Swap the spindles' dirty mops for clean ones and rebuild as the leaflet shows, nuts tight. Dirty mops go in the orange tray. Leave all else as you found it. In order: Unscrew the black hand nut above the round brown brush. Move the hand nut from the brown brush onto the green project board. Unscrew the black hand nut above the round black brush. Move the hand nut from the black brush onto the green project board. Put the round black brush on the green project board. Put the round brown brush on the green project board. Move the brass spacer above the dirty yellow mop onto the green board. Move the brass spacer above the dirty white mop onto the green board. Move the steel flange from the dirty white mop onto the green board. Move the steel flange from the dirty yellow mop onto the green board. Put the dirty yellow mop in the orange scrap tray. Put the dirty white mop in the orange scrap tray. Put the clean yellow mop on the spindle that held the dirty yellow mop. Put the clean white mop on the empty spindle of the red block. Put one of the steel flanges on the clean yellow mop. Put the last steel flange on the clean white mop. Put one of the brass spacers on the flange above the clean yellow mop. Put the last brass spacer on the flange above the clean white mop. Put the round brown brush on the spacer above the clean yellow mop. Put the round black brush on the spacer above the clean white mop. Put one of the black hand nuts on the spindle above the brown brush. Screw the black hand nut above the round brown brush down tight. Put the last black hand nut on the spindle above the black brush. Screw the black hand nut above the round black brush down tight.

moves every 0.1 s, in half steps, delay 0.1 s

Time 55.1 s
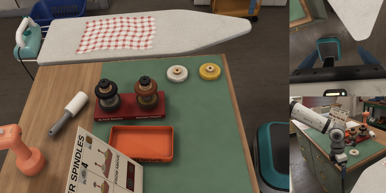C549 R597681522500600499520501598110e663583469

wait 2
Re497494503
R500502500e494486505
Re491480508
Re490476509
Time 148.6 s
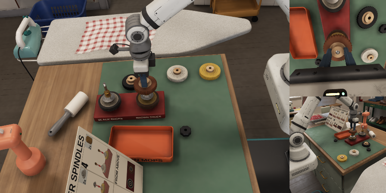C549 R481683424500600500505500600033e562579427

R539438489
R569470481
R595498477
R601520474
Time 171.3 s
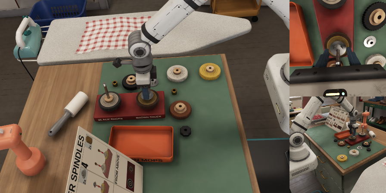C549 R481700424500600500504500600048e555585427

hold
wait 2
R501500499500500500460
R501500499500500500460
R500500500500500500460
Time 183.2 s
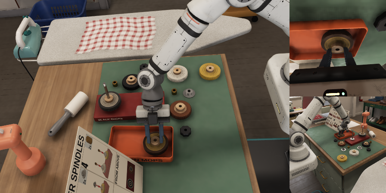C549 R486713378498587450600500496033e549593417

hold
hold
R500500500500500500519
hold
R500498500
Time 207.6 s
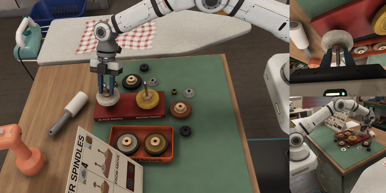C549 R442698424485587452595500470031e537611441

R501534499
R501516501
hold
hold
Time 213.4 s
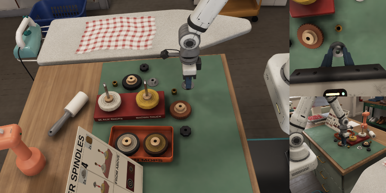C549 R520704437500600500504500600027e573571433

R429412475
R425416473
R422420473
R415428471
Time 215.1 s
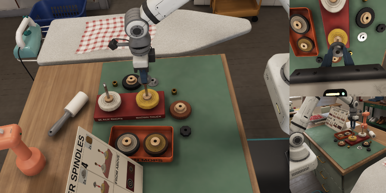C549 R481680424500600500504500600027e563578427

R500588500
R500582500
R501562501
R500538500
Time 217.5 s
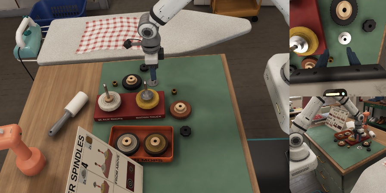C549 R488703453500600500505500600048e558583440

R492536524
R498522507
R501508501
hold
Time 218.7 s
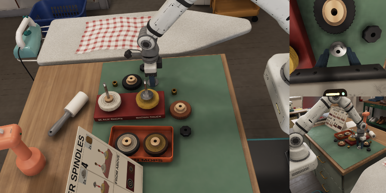C549 R486720457500600500504500600048e549594445

hold
R500500500500500500460
R500500500500500500460
R500500500500500500460
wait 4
R500498500500500500462
hold
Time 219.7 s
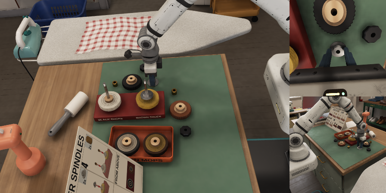C549 R486720457500600500504500600029e549594445

hold
R500486500
R500462500
R496432496
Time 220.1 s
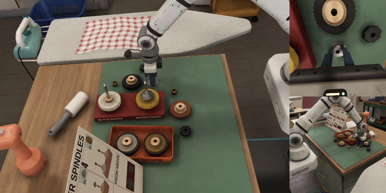C549 R486720457500600500504500600027e549593445

R488408489
R471406477
R452416462
R437428451
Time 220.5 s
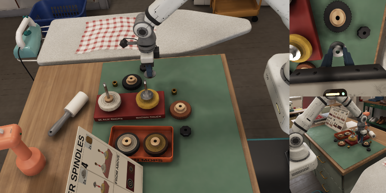C549 R483702455499600500504500600027e555586442

R431432447
R431432447
R432432448
R429438445
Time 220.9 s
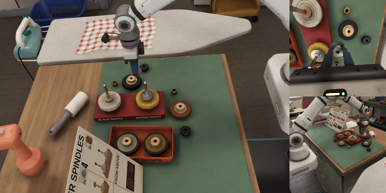C549 R469688445500600500504500600027e552588436

R425450441500502500500
R421466439
R420484438
R433500450
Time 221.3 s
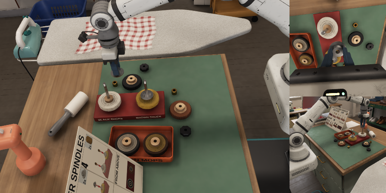C549 R453677433500600500505500600027e544598431

R456510467
R478510485
hold
hold
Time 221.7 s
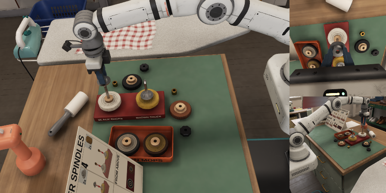C549 R443678425501600500505500600027e536612427

hold
R500498500
R500500500
R501510501
R501524501
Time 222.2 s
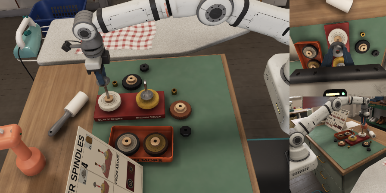C549 R443678425500600500505500600027e535612427

R501550501
R500574500
R500586500
R500580500
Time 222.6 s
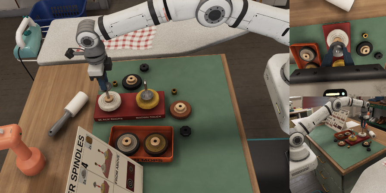C549 R443688425500600500505500600027e535614427

R500562500
R501540499
R500518500
hold
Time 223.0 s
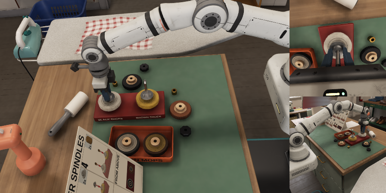C549 R443701425500600500505500600027e533618427

hold
R500504500500500500515
R500500500
hold
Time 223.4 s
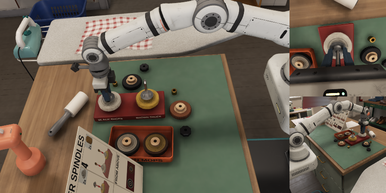C549 R443701425500600500505500600028e533619427

R503494500
R504476499
R510458499
R537460499
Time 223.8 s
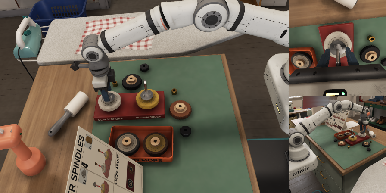C549 R443699425500600500505500600042e533617427

R568474501
R593490516
R603502534
R599514553499498499500
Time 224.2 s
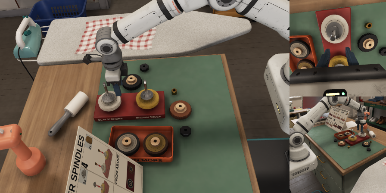C549 R458694427499600500505500600042e542601428

R594518566
R596522562
R602520548
R609520526
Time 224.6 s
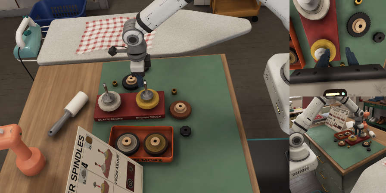C549 R478699439500600500504500600042e553587434

R611520510
R608524497
R597528494
R564536494
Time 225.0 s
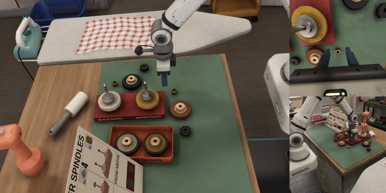C549 R501703441500600500504500600042e564578435

R530538497
R510526499
hold
hold
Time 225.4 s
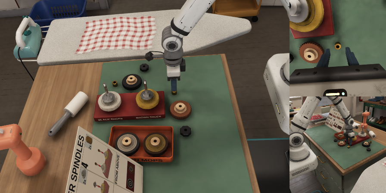C549 R507709440500600500504500600042e564577435

hold
R497526500
R499552499
R499560499
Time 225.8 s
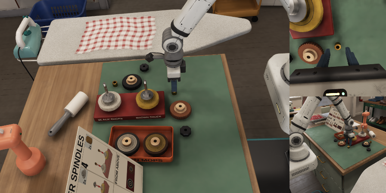C549 R508713440500600500504500600042e563578435

R500546500
R501524501
R501508501
R500500500
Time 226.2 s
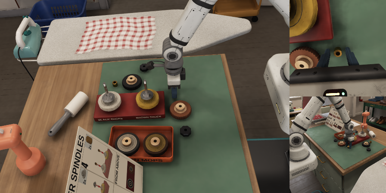C549 R507721440500600500504500600042e557584436

hold
R500500500500500500460
R500500500500500500460
R500500500500500500460
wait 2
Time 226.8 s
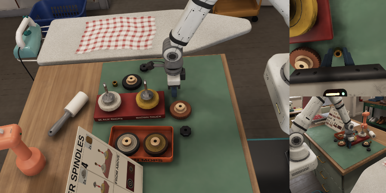C549 R507721440500600500504500600023e557584436

hold
R500494500
R500476500
R500452500
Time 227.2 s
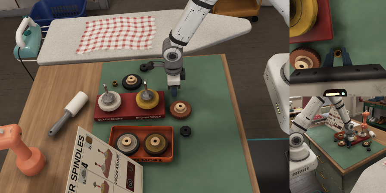C549 R507721440500600500504500600021e557584436

R497424497
R492404494
R481398488
R471400483
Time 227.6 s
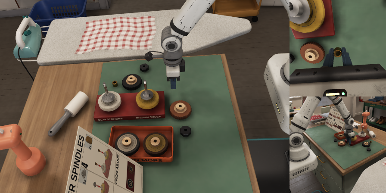C549 R507706439500600500504500600021e566576434

R464404478
R459408475
R448418469
R437436463500502500500
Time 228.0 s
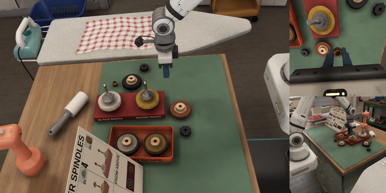C549 R499686435500600500504500600021e573571432

R426464456
R425488455
R442506466
R467512481
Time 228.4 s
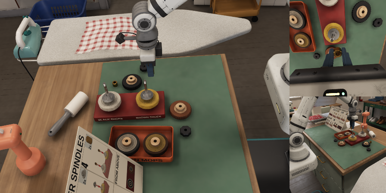C549 R485677427501600500505500600021e567575428

R489508494
hold
R500500500
hold
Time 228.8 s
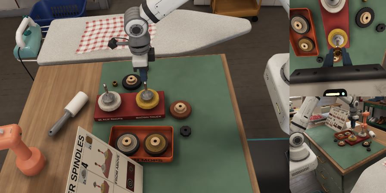C549 R481679424500600500505500600021e563578427

R500502500
R501508501
R501522501
R500544500
R500564500
